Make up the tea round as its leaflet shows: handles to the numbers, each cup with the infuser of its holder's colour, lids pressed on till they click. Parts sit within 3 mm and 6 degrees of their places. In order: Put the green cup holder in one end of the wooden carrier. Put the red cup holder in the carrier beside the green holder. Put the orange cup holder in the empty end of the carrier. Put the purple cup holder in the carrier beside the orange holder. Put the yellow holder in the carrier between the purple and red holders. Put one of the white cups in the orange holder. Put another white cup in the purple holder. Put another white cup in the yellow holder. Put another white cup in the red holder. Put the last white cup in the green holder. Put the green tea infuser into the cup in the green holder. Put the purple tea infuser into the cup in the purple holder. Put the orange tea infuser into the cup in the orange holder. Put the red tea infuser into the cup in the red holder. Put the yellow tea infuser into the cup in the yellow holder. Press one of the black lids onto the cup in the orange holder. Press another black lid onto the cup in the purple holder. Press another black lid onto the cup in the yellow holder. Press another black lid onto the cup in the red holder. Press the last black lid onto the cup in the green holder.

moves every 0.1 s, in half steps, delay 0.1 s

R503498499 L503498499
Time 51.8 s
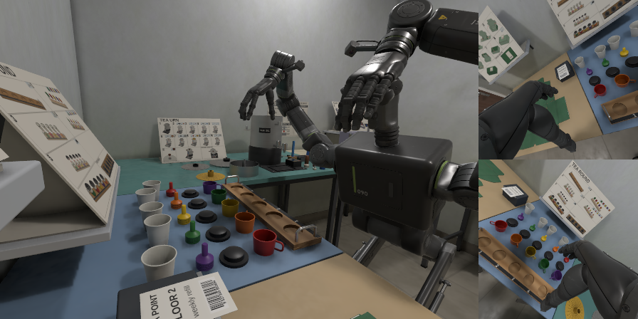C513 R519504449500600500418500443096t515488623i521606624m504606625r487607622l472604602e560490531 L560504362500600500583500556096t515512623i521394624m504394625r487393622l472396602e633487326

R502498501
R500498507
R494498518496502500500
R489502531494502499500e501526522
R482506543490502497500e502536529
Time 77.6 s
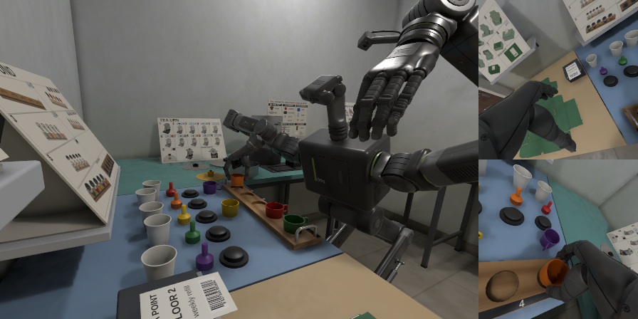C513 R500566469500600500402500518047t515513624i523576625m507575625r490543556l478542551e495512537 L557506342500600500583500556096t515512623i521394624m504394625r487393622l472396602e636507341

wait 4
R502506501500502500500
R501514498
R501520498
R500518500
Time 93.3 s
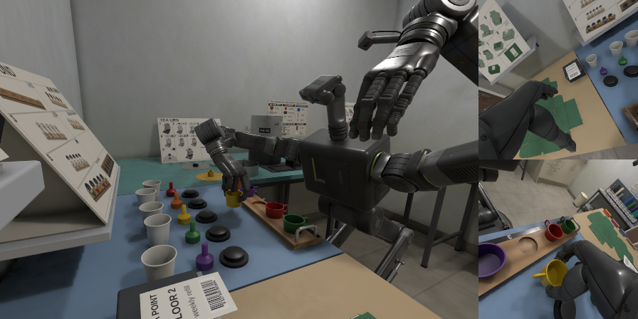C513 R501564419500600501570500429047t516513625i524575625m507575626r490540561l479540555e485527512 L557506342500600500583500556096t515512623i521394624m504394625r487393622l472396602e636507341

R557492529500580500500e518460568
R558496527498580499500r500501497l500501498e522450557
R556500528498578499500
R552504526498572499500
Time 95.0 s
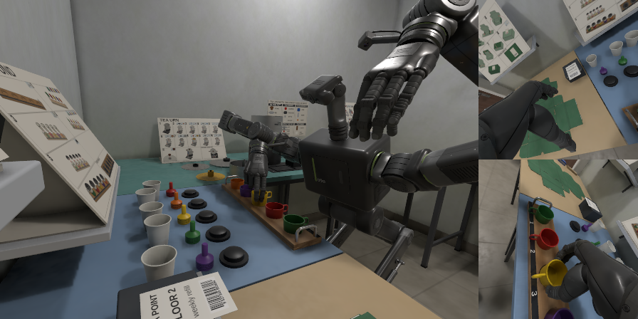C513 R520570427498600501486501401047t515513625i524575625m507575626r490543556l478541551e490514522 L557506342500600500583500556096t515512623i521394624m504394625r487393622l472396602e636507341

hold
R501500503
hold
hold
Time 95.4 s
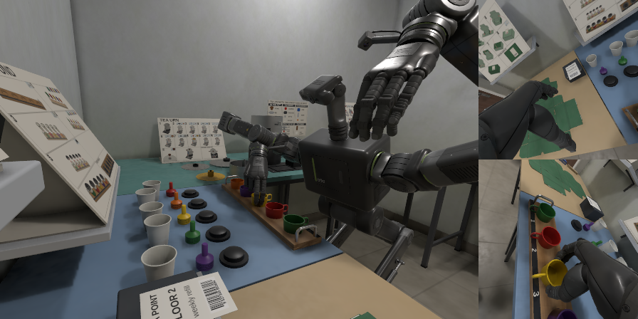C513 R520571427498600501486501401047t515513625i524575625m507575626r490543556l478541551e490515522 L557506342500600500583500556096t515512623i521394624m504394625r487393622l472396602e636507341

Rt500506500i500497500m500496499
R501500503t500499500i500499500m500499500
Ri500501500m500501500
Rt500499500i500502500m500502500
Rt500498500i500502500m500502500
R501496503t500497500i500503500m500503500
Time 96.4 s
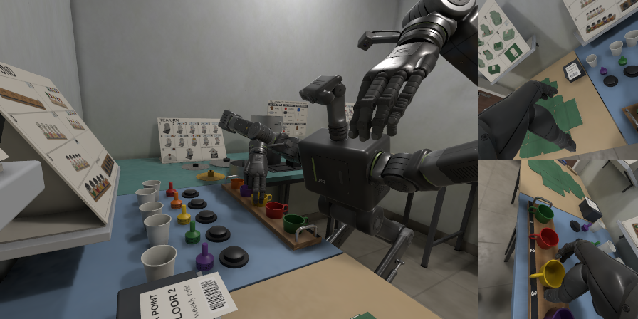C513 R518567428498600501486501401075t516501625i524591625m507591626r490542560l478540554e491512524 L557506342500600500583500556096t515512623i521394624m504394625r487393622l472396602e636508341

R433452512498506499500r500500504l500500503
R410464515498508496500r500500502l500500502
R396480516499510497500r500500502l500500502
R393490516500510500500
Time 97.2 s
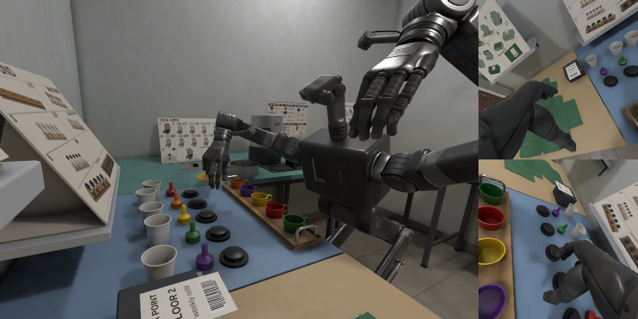C513 R480559433500600501474500403076t515501625i524592625m507592625r490541566l478540559e492519534 L557506342500600500583500556096t515512623i521394624m504394625r487393622l472396602e636508341

R393496516499510502500
R396500516499510502500
R394498515499510502500
R394498515502510501500
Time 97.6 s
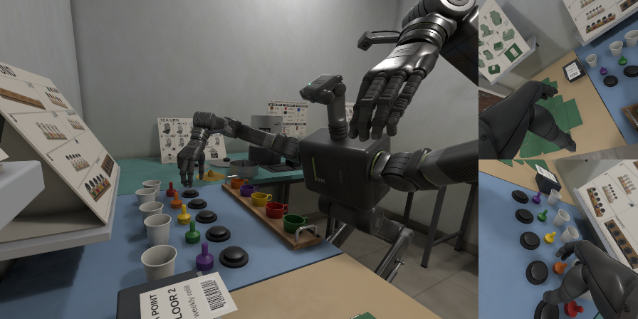C513 R458559435500600500467500405076t515501625i524592625m507592625r490540566l478540559e490521532 L557506342500600500583500556096t515512623i521394624m504394625r487393622l472396602e636507341

R395496517502510501500
R396496516499510502500e487502460
R398498517499510502500e487502455
R406498514499508502500e487504451
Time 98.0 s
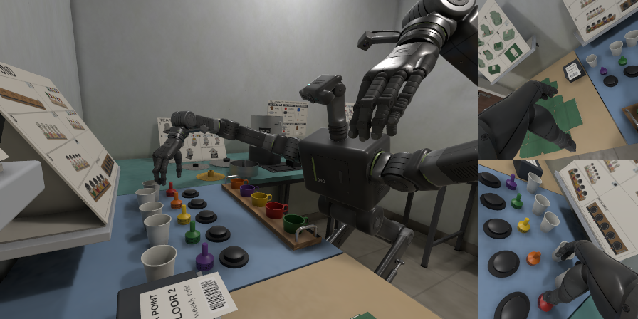C513 R437559438500600500461500408076t515501625i524592625m507592625r490540566l478540559e488522525 L557506342500600500583500556096t515512623i521394624m504394625r487393622l472396602e636508341

R421496512499508502500
R444496509
R471498506
hold
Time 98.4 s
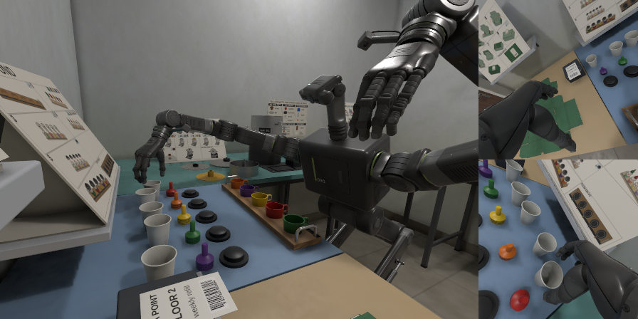C513 R424559440500600500458500409076t515501625i524592625m507592625r490540566l478540559e486523518 L557506342500600500583500556096t515512623i521394624m504394625r487393622l472396602e636507341

hold
hold
hold
hold
R503496499
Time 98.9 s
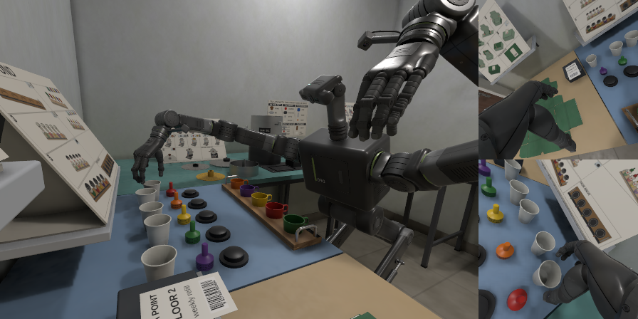C513 R424559440500600500458500409076t515501625i524592625m507592625r490540566l478540559e486523518 L557506342500600500583500556096t515512623i521394624m504394625r487393622l472396602e636507341

hold
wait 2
R503520499500502500500t500501500i500497500m500497500
R504542500t500503500i500495500m500495500
R503550502i500495500m500495500
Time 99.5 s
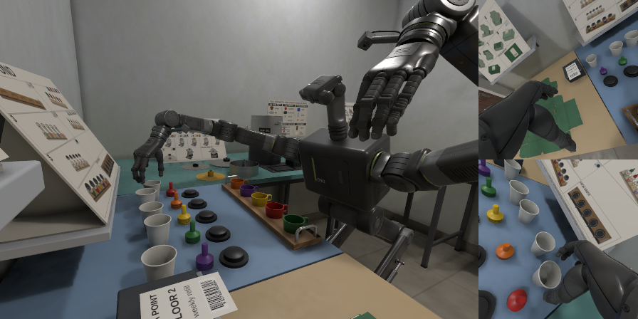C513 R424562440500600500457500410074t515502625i524591625m507591625r490540566l478540559e486525518 L557506342500600500583500556096t515512623i521394624m504394625r487393622l472396602e636507341

R502536501t499503500i500495500m500495500
R502518501t499503500i500495500m500495500
Rt500503500i500495500m500495500
R502498501t500503500i500495500m500495500
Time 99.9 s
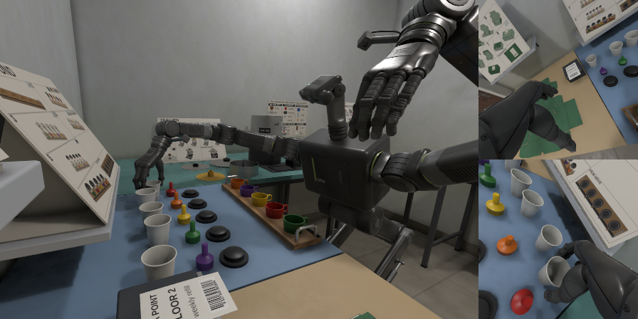C513 R424568440500600500457500410064t515505625i524584625m507585625r490540566l478540559e486528520 L557506342500600500583500556096t515512623i521394624m504394625r487393622l472396602e636507341

Rt500503500i500495500m500495500
Rt500503500i500495500m500495500
Rt500504500i500495500m500495500
Ri500495500m500495500
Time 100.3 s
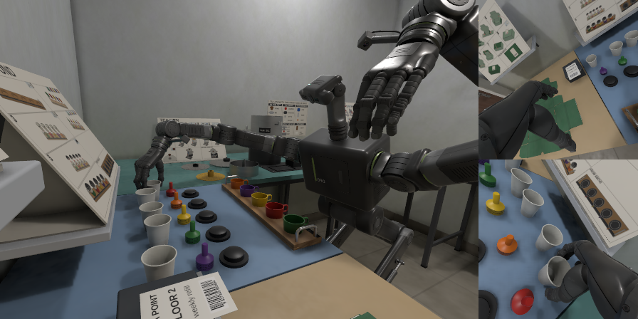C513 R424569440500600500457500410055t515509625i524578625m507579625r490540566l478540559e486528519 L557506342500600500583500556096t515512623i521394624m504394625r487393622l472396602e636507341

Rt500504500i500495500m500495500
Rt500504500i500495500m500495500
R502494501t500501500i500499500m499500500
R502484501t500505500i499499500m500499500r500500499
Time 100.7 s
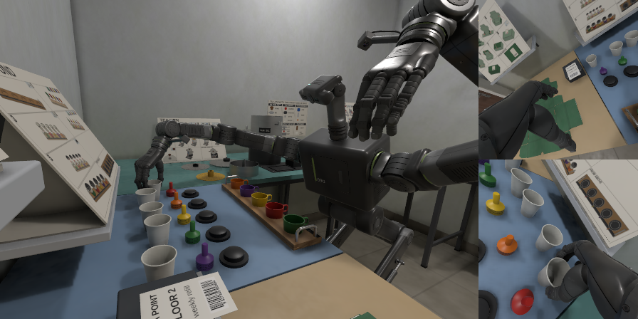C513 R424568440500600500457500410049t515510625i524574626m507574625r490540566l478540559e486528519 L557506342500600500583500556096t515512623i521394624m504394625r487393622l472396602e636507341

R503470502500498500500r500500497l501500498
R508448502500492500500i499497499m500497499e501480487
R516432505500482500500t500505499i500496499r500500497l500500497e502474485
R539426516500470500500r500501498e508474507
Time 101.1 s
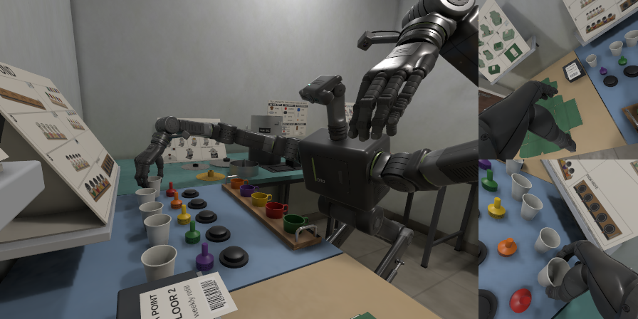C513 R425562440500600500460500408048t515512625i523574625m506574625r490540563l479540557e486524518 L557506342500600500583500556096t515512623i521394624m504394625r487393622l472396602e636507341

R568434526501458498500i500497500r500501498
R590452536500452500500
R602472539500448500500
R606488541501448498500e516508560
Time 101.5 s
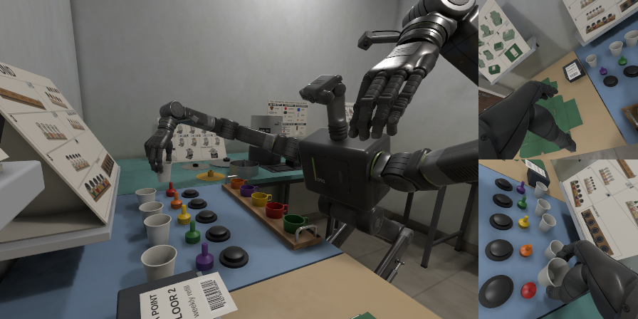C513 R439550445499600500488500401046t515512624i524574625m506574625r490541561l478540556e488523528 L557506342500600500583500556096t515512623i521394624m504394625r487393622l472396602e636507341

R607496539501448498500
R607498539501448498500
R608500540501448498500
R608500540501448498500
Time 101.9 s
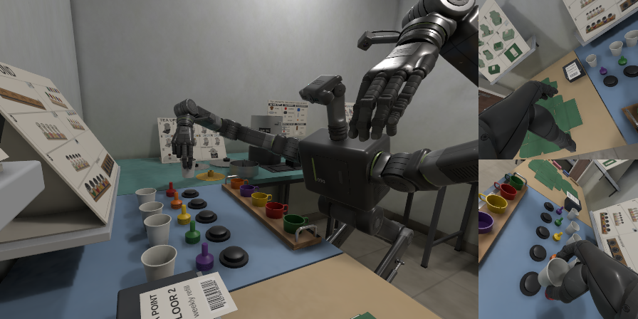C513 R460549453499600500524500403046t515513624i524573625m506574625r490541561l478540556e492525538 L557506342500600500583500556096t515512623i521394624m504394625r487393622l472396602e636507341

R610500541501446498500e514510536
R608498540499446497500e514506531
R608500540501448498500e515508530
R604502540501450498500e510510522
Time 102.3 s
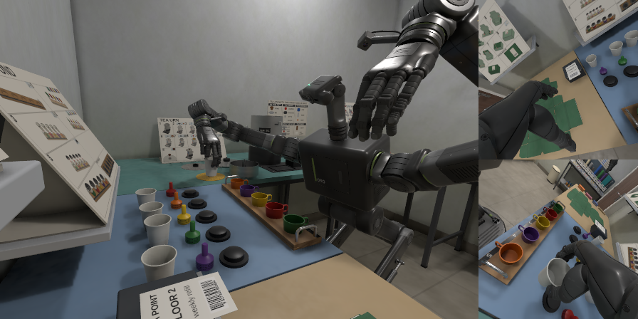C513 R481549461499600499557500418045t515513624i524573625m506574625r490541561l478540556e495527546 L557506342500600500583500556096t515512623i521394624m504394625r487393622l472396602e636508341

R598506539501452498500t500505500i500497500m500497500l501501499e509508519
R578512529502462497500
R555516521501472498500
R531514511
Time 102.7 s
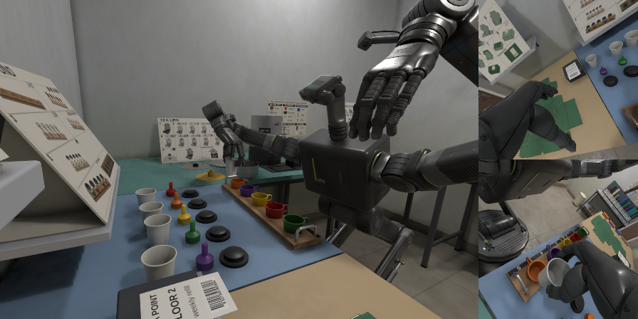C513 R498551468499600500579501438045t515513624i524573626m506573625r490541561l479540555e497529549 L557506342500600500583500556096t515512623i521394624m504394625r487393622l472396602e636508341

R513506505501494498500
hold
hold
hold
